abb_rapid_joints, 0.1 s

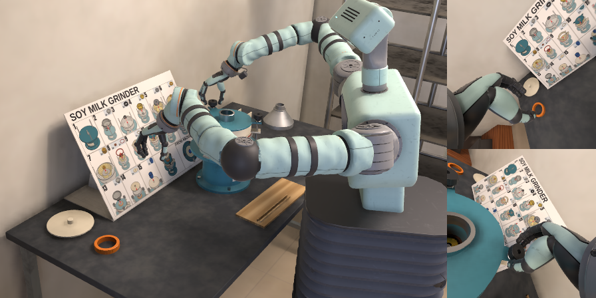R joints 89 99 -90 108 96 -45 39, 525 -392 264, 1 1 -100, 99 15 1, 36, tips 11 14 104, 20 62 105, 5 63 106. L joints 91 47 -68 88 86 -80 71, 621 83 288, 0 1 -100, -96 27 1, 39, tips 13 -13 104, 20 -65 106, 5 -65 105. Torso joints 215. Base. Camera 307 1327 978, 9 -88 -46, -99 -12 5
T_ROB_R: MoveAbsJ [89.4,98.8,-89.9,107.9,96.5,-44.9,38.6], vmax, fine, tool0;
T_ROB_R: g_MoveTo 36.3;
T_ROB_R: Set_thumb [11.4,13.9,104.4];
T_ROB_R: Set_index [20.4,62.2,105.0];
T_ROB_R: Set_middle [5.3,63.4,105.5];
T_ROB_L: MoveAbsJ [90.6,47.2,-67.7,88.0,86.5,-80.0,71.4], vmax, fine, tool0;
T_ROB_L: g_MoveTo 39.4;
T_ROB_L: Set_thumb [12.7,-13.1,104.5];
T_ROB_L: Set_index [19.7,-65.0,105.5];
T_ROB_L: Set_middle [5.4,-65.3,104.8];
Set_torso [215.0];
Set_base [0.0,0.0,0.0];

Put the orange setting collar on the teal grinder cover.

T_ROB_R: MoveAbsJ [89.6,98.9,-89.7,107.9,96.8,-45.2,38.5], vmax, fine, tool0;
T_ROB_R: g_MoveTo 40.2;
T_ROB_R: Set_thumb [12.7,12.2,104.4];
T_ROB_R: Set_index [19.6,65.7,105.0];
T_ROB_R: Set_middle [5.3,65.4,105.5];
T_ROB_L: Set_thumb [12.9,-13.1,104.5];
T_ROB_L: Set_index [19.7,-65.5,105.5];
T_ROB_L: Set_middle [5.4,-65.7,104.7];
